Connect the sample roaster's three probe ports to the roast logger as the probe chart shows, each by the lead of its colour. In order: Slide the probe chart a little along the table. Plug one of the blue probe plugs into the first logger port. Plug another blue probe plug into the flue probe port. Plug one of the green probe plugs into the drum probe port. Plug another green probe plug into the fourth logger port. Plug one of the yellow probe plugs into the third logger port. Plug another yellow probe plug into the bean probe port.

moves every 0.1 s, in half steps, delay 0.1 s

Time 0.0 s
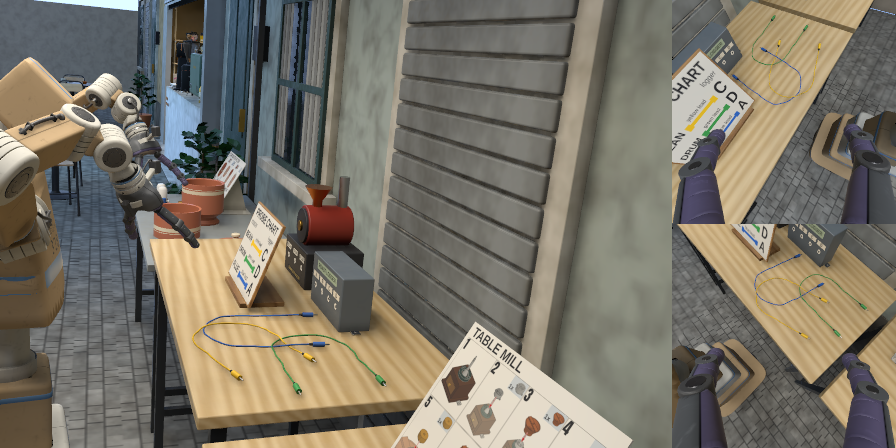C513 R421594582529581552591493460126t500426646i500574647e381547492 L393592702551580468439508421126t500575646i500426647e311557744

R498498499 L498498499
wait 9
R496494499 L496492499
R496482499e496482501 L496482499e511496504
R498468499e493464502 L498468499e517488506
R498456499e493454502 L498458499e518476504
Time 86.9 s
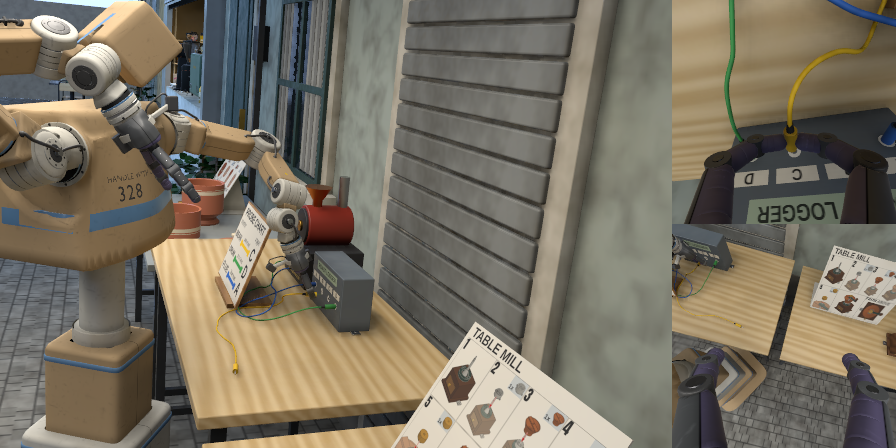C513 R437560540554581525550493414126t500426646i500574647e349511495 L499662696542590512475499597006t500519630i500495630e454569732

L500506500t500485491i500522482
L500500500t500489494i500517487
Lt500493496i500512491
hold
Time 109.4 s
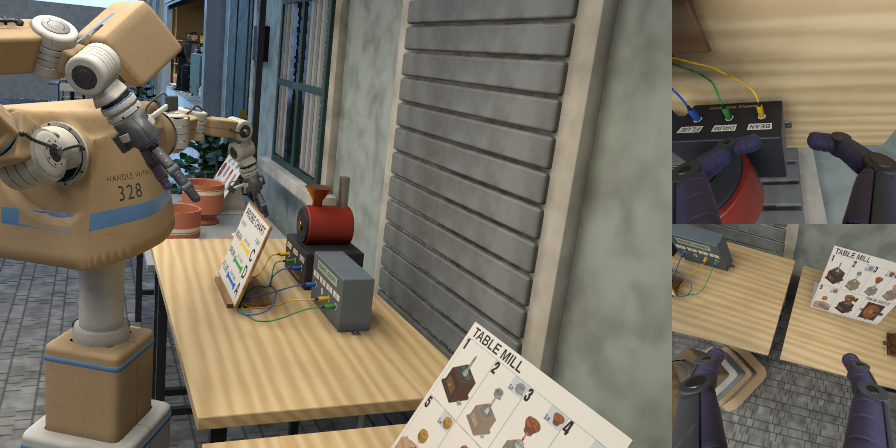C513 R437560540554581525550493414126t500426646i500574647e349511494 L450629811540591511471501596045t500531630i500469631e390556759

L464460516505496486500
L477474511504498491500
L489484505
hold
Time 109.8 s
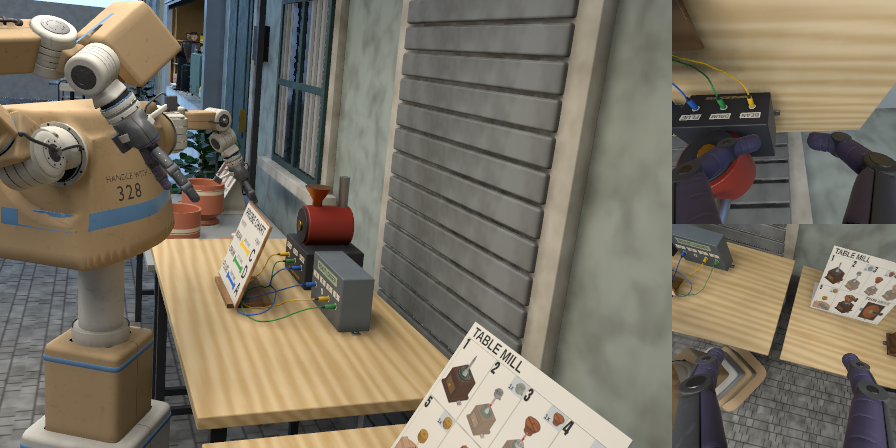C513 R436560540554581525550493414126t500426646i500574647e349510495 L443622814547587516469500595045t500531630i500469631e382555757

hold
hold
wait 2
L499496494
hold
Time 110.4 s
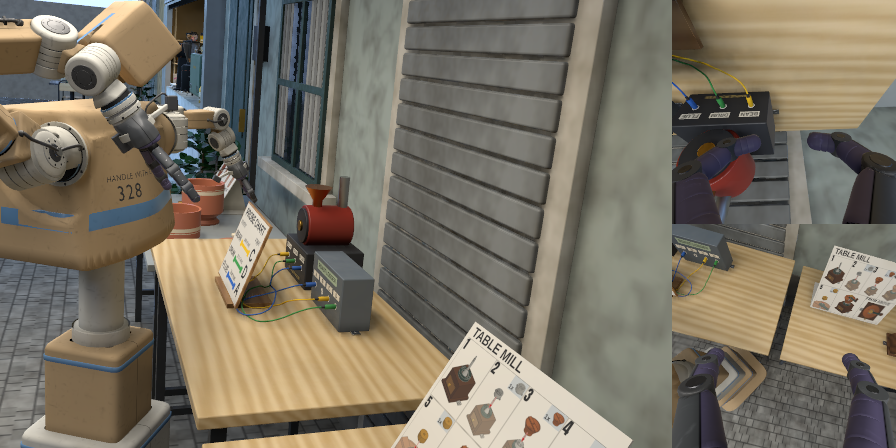C513 R436560540554581525550493414126t500426646i500574647e349511494 L443622814547587516469500595045t500531630i500469631e382555757

L499496494
hold
hold
hold
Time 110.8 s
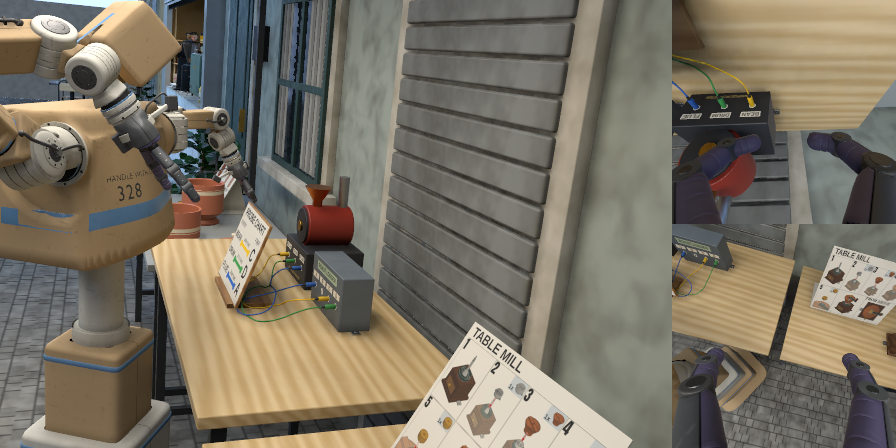C513 R436560540554581525550493414126t500426646i500574647e349511494 L443622814547587516469500595045t500531630i500469631e382555757

hold
hold
hold
hold
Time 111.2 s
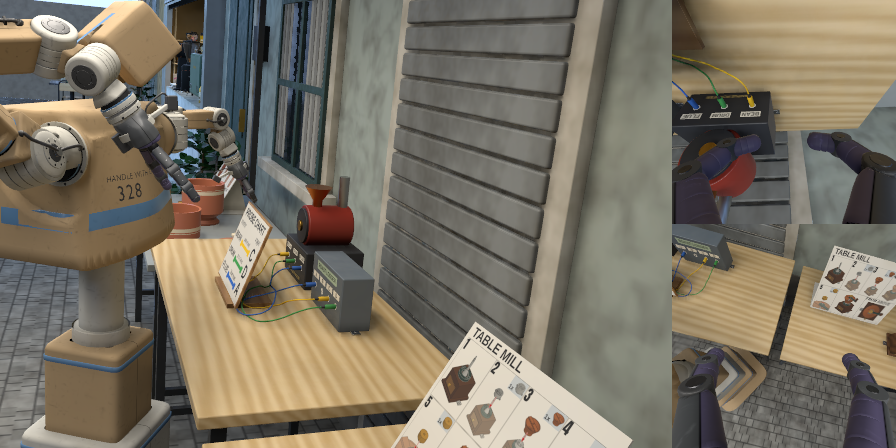C513 R436560540554581525550493414126t500426646i500574647e349511494 L443622814547587516469500595045t500531630i500469631e382555757

hold
hold
hold
hold
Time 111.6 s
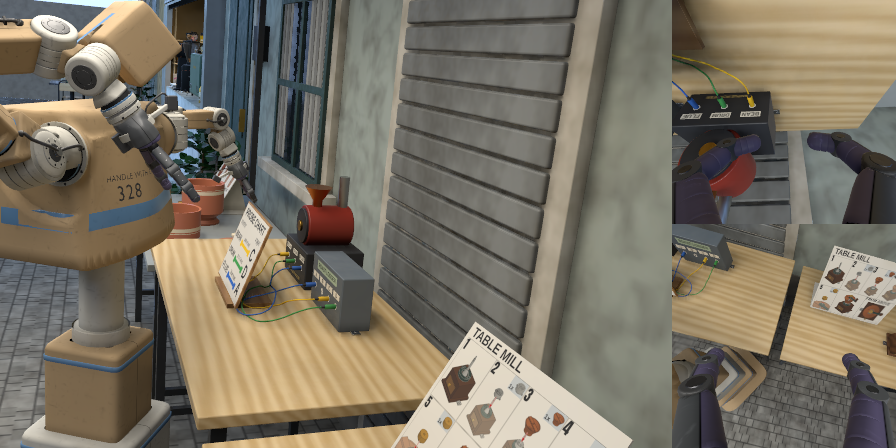C513 R436560540554581525550493414126t500426646i500574647e349511494 L443622814547587516469500595045t500531630i500469631e382555757

done
